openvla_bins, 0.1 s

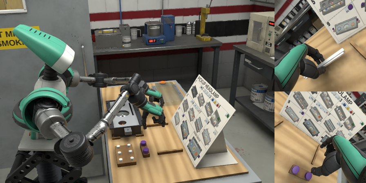R 77 154 1215, 4 91 41, 99 -11 13, 46, tips 15 5 125, 15 89 126, 6 44 75, -10 40 66, -21 39 60. L 115 101 1566, 12 90 41, -98 18 -12, 11, tips 15 -34 124, 24 -61 125, 6 -60 126, -10 -43 56, -22 -42 51. Base. Camera 773, -3 -92 -40

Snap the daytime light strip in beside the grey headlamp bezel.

128 128 128 128 128 128 123 128 128 128 128 128 128 128 128 128 128 128 128 128 128 128 128 131 130 128 128 128 0 128 128 128 128 128 128 128 128 128 128 128 128 128 128 128 128 128 128
